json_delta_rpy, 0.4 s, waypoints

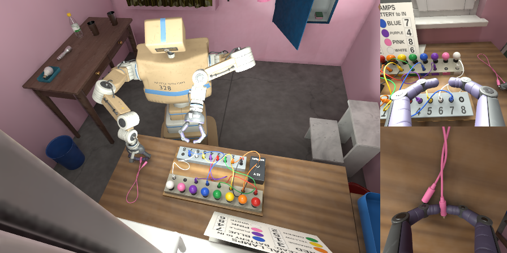R 508 -201 -2, 3 0 -100, -10 -99 0, 7, tips 0 -13 129, 0 11 130. L 542 86 186, 81 -22 -55, -26 -97 0, 17, tips 0 17 130, 0 -16 131. Base. Camera 1097 163 1048, -60 -7 -80, 1 99 -10

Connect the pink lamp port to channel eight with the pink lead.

{"right": {"grip": 0.10, "thumb": {"thumb_x": 0.0, "thumb_y": -3.0, "thumb_z": -1.0}, "index": {"index_x": 0.0, "index_y": 3.0, "index_z": -1.0}}, "left": {"position": {"x": -0.2, "y": 0.1, "z": 0.0}, "index": {"index_x": 0.0, "index_y": 0.1, "index_z": 0.1}}, "base": {"forward": 0.2, "left": -0.1, "turn_left": 0.0}}
